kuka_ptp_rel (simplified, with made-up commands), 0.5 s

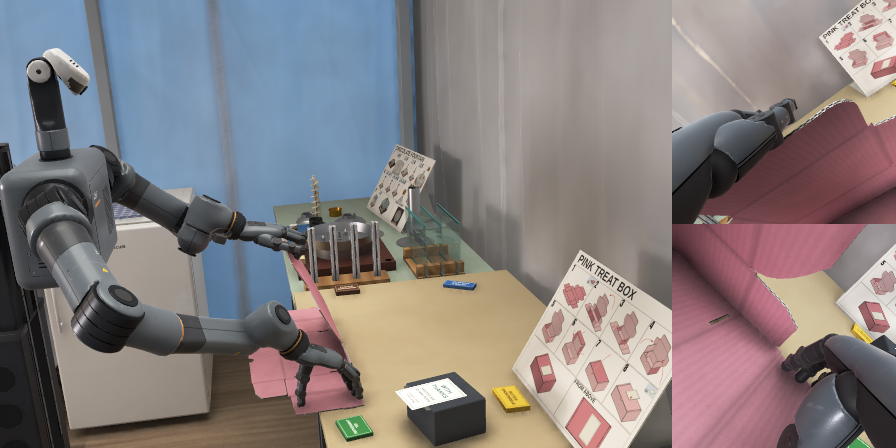R joints 30 65 -66 106 21 -39 63, 561 -227 797, 3 0 -100, 98 20 3, 96, tips 17 -8 122, 29 106 123, 6 106 125, -18 107 121. L joints 42 31 -66 124 -7 -101 82, 511 2 1009, 35 4 -94, -93 -10 -35, 0, tips 66 -95 80, 27 -81 105, 6 -85 111, -16 -79 106. Torso joints 682. Base. Camera 432 -1597 1562, 12 95 -28, 99 -14 -6

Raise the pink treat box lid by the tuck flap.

R: PTP_REL {A1 0.04, A2 -0.12, A3 -0.04, A4 -0.15, A5 0.02, A6 0.01, A7 -0.04}
R: GRIP(95.5)
R: SET_middle({middle_x 0.0, middle_y 1.0, middle_z 0.3})
L: PTP_REL {A1 -6.57, A2 -3.70, A3 -13.65, A4 -2.44, A5 -13.72, A6 -4.73, A7 10.82}
